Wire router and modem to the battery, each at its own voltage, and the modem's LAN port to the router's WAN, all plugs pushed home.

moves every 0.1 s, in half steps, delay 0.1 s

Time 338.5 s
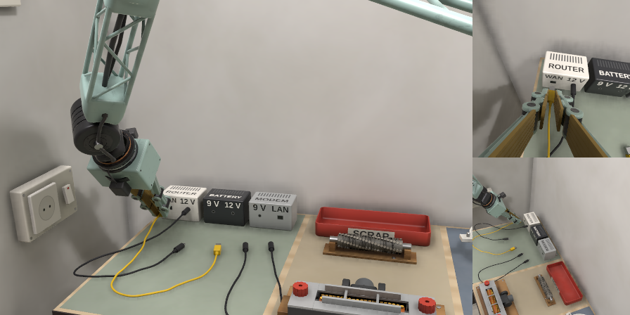C518 R450622534519576562596500471014e485471419

hold
hold
R503500508
R506498513500500498500
R507500515
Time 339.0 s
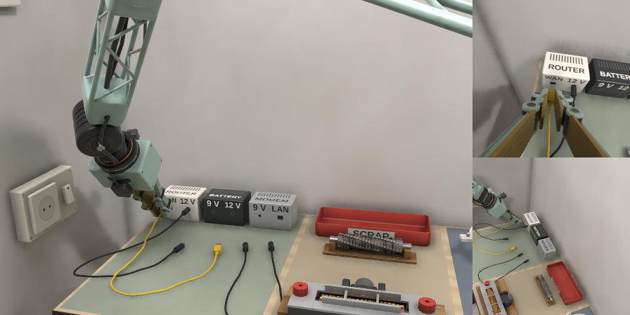C518 R450621535520575563596499471014e485472420

R504500511
R504500511502500500500
R505498515
R506498519
R506498523
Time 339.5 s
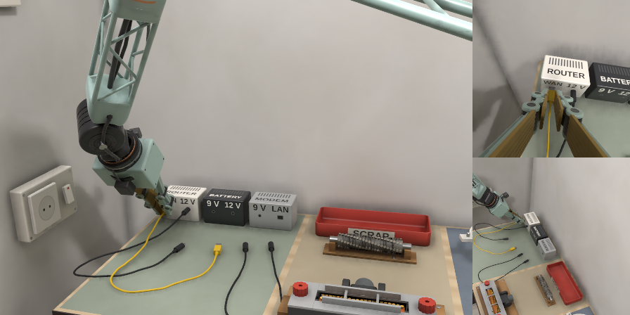C518 R451621538520575563596499471014e486473421

R506498521
R506500523
R506500519
hold
R502500512
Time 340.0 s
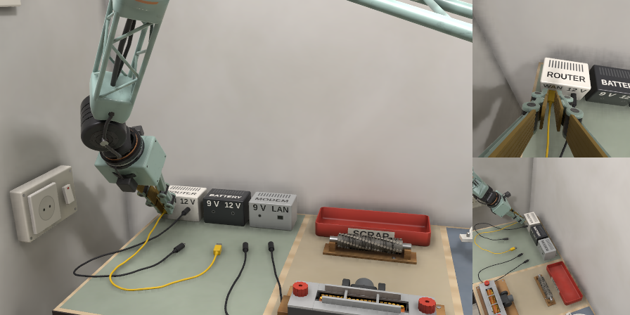C518 R451621539520576562596499471014e487474422

R501500504
R500500500
R499500496
hold
hold
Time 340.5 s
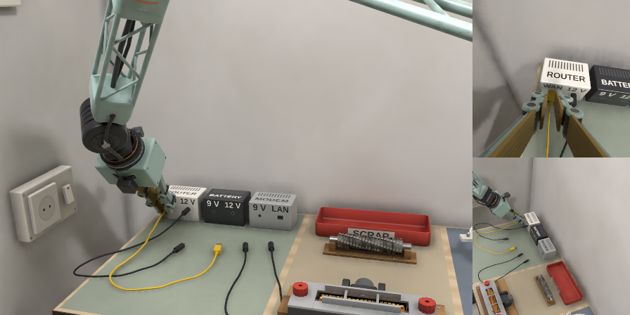C518 R451621539520575563596499471014e487473422

R504498501
R505498503500502500516
hold
hold
hold
hold
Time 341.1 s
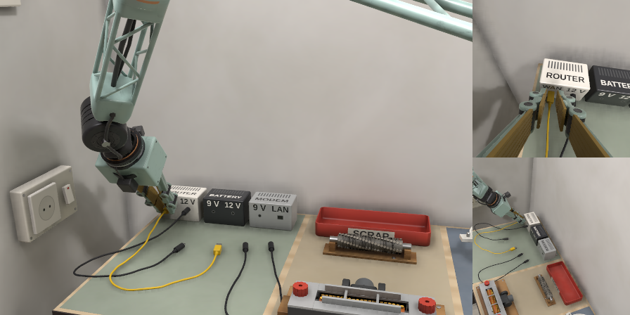C518 R452621540520575563596499470030e487473422

hold
hold
hold
R496484489
R493466475500500500516
R494454454500502500500
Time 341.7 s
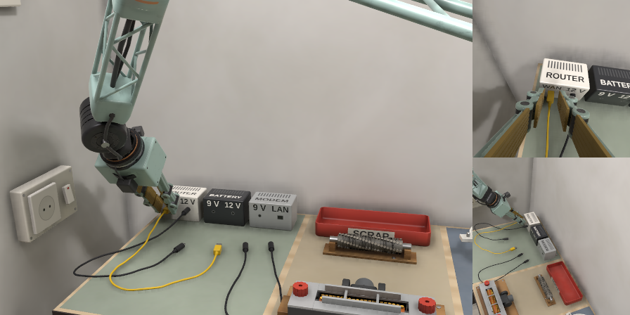C518 R451619538520575563596499470030e487470420

R500462437500506500500
R509486419498512498500
R517506403498516498500
R520520399498518498500
R522520398498518498500
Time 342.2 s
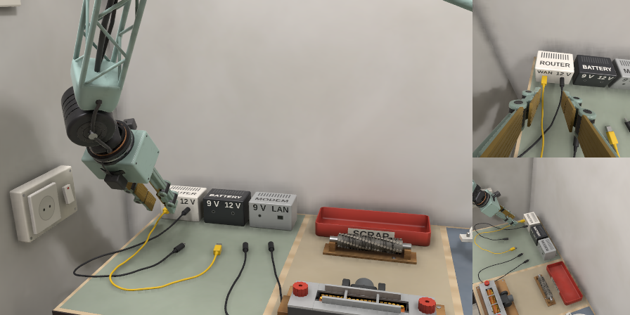C518 R453614518524575562593501463046e482458410

R521518403498518498500
R520516411496516499500
R515512428496514499500
R513510449496512499500
R507508474
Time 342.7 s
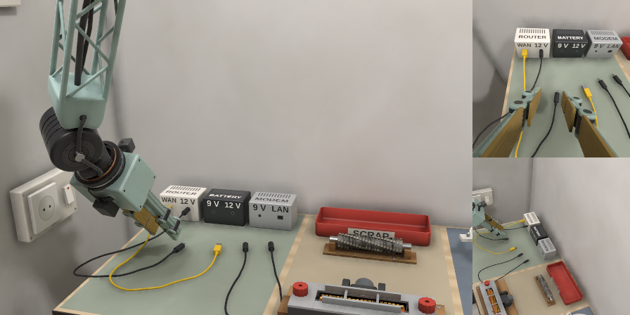C518 R457618496530575559588502453046e477454403

hold
R502502500
hold
hold
hold
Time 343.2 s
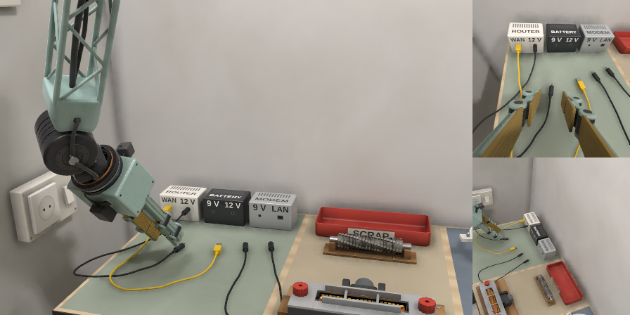C518 R458619493532576557587500451046e477455402

R509512515500500500475
R516522530
R518532533
R513532524500500500500
R507530517
